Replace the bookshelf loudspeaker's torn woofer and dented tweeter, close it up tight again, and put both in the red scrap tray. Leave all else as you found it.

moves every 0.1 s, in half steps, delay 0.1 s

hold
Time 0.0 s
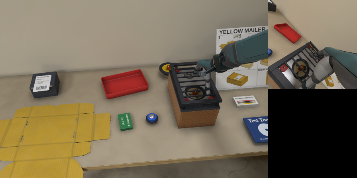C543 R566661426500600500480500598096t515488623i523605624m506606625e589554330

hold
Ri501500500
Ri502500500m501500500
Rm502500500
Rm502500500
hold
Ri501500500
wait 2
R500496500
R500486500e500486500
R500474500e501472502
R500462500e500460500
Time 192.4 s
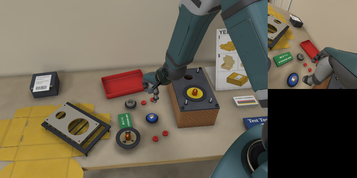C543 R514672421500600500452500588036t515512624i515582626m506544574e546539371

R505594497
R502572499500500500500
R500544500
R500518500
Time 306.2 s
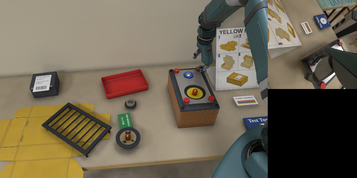C543 R571669469479580556528560425036t515521625i524572625m507573624e573556391

R499520504500508500500i502512501
hold
R497518503
R497508503m499509504
R497494503
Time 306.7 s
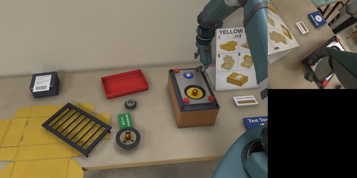C543 R572669470483580557523559423036t515521625i524572625m507573624e573557391

R498480501502498500500
R499468498502492500500m499504501
R501466488502464500500i499497500m500496499
R502476476500432500500i498491499m500492497
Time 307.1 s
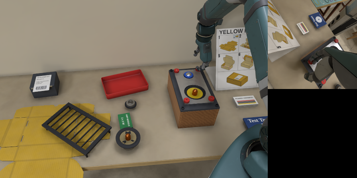C543 R571665470481580557525560424046t515521625i526583626m506581628e573554389

R499488469500408500500i498490499
R498496465500394500500m500496498
R499500461500390500500i500497500
R501500461500390500500
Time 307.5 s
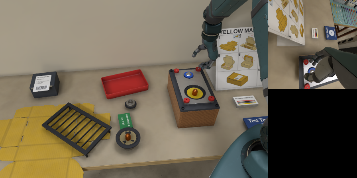C543 R570662463451580535565560454038t515521625i524573625m506574625e575548385

R504500460500388500500
R503500462500388500500
R504500460500388500500
R506500460500388500500
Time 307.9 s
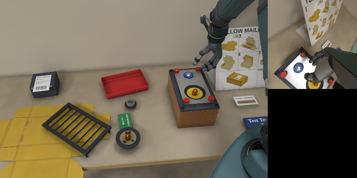C543 R570662452441580488578560516037t515521625i524572626m506573625e577545383

R507500463500388500500
R507500465500388500500
R507500465500388500500
R509500465500388500500
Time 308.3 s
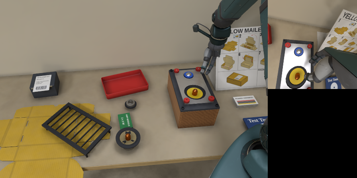C543 R572662443469580449541560569037t515521625i524572626m506573625e578543382

R510500467500388500500
R510500469500388500500
R507500473500390500500
R507500471498388500500
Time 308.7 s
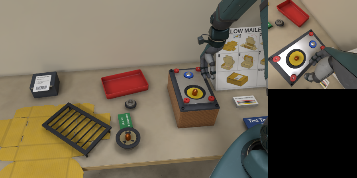C543 R576662436517580443477560577037t515521625i524572626m506573625e576541380

R507500473498388500500
R506500475500390500500
R504500474500388500500
R504500474500388500500
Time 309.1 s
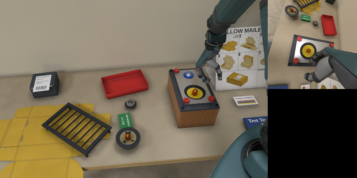C543 R578662431551580468432560542037t515521625i524572626m506573625e574538377

R502500474498388500500
R502500476498388500500
R500500475500388500500
R498500473500388500500
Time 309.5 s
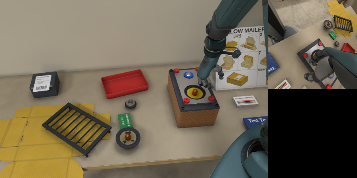C543 R579662427556580522426560471037t515521625i524572626m506573625e573533372

R497502472500394500500
R496508474498402500500
R499518481498428500500
R499524489500456500500
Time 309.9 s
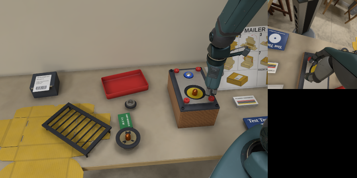C543 R577663423524580555468560427037t515521625i524572626m506573625e573530368

R500518494500478500500
hold
hold
hold
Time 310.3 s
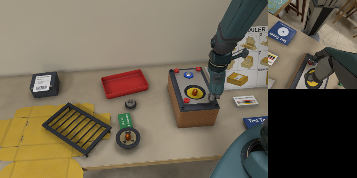C543 R577666421511580559485560422037t515521625i524572626m506573625e573531369

hold
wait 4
R500508500
R500516500500502500500
R500520502
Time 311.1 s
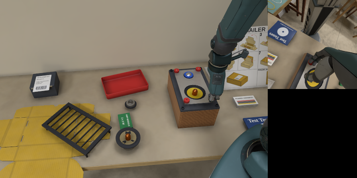C543 R577667421512580559484560422037t515521625i524572626m506573625e573531369

R501520504500510500500
R504514501500550500500
R508510502500594500500
R508508502500616500500i501505501m501503502
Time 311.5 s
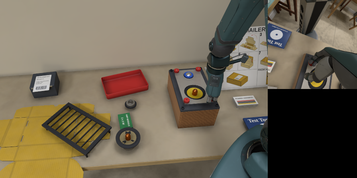C543 R578669421526580554465560428033t515521625i523569625m506570624e573533372

R508508500502622500500m501504503
R507508498502622500500i501506501
R507508496500622500500i501507501m501505503
R505508495500622500500m501506502
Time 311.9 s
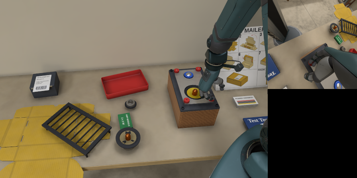C543 R580669418559580514422560481033t515521625i524569625m506569625e573535374

R504510493502620500500i501508501m501507502
R502510492500622500500i500508501
R500510492500622500500i500509501m500508502
R498510493500624500500
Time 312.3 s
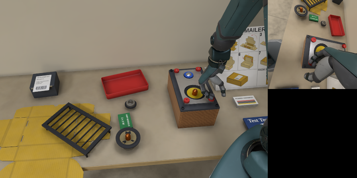C543 R579669415548580463437560549033t515521625i524569625m507569625e575536375

R498508493500622500500i500510502m500509503
R497508495498622500500m500510503
R495510497498622501500i501511502
R494510499498622500500i501511501
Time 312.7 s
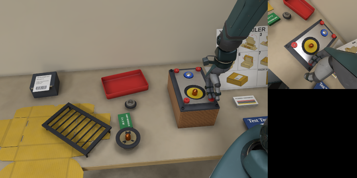C543 R576669414501580440498560580034t515521625i523570625m506570625e578535375

R494510499498624500500i501512501m500510503
R494510500498622501500
R493510502498622501500i501513501m500511503
R495512505498622501500i502513501
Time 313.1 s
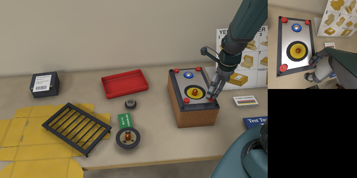C543 R573669415454580462561560552034t515521625i523570625m506570625e579534373

R497512505498624501500m501512503
R499512506498622501500
R498512508498622500500i502514501
R500512508498622500500
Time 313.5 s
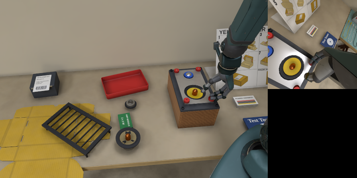C543 R572669418441580512578560485034t515521625i523570625m506570625e578532371

R502512507500622500500m501513503
R504512507500622500500i503514501m501513502
R505510505500614500500
R504498501500572500500m501513502
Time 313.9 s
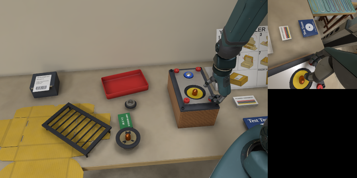C543 R574669421472580553537560430036t515521625i523572625m506572625e576532371

R503488497500520500500
R501490494500456500500
R497496495500406500500i501506500m500504501
R497500497500384500500i500501500m500499500
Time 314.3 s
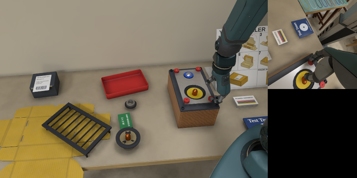C543 R575667421476580555532560427046t515521625i526582626m507582627e575530369

R497502497500380500500i499498500m500496500
R497502495500378500500i499495500m500492499
R498500493500378500500i499494499m499491498
R500500494500380500500i499493499
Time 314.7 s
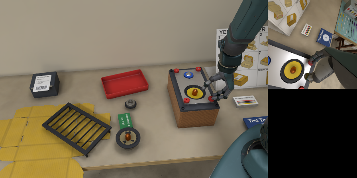C543 R573667418441580510579560486043t515521625i525580626m507577627e578531369

R501500494500380500500i499494500
R503500495500378500500i499496500
R503500495500378500500
R503500497502380500500
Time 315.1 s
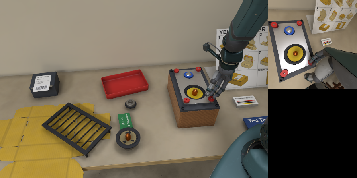C543 R573667415455580460560560553037t515521625i524573626m506573625e579532371

R505500497502380500500
R507500498500380500500
R506500500500378500500
R506500501500380500500
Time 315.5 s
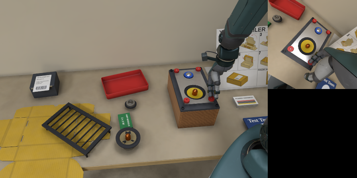C543 R576667414503580440496560580037t515521625i523573625m506573625e578534373

R503500503500388500500
R503500503500430500500
R502500500500474500500
hold
